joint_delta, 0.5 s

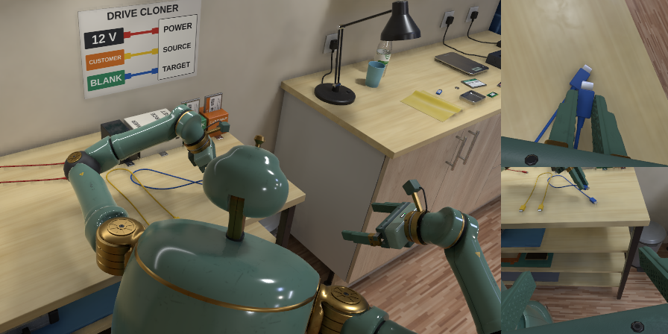R joints 95 113 -28 136 -42 70 -54, 359 -242 223, 41 76 -50, 91 -41 11, 110. L joints 107 52 -63 109 -109 96 -37, 579 162 65, 22 -49 -84, -91 -41 1, 16. Torso joints 108. Base. Camera -563 -185 938, 80 19 -57, 30 -95 12

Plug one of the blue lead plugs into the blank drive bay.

L510498488516379496720484 B500500500
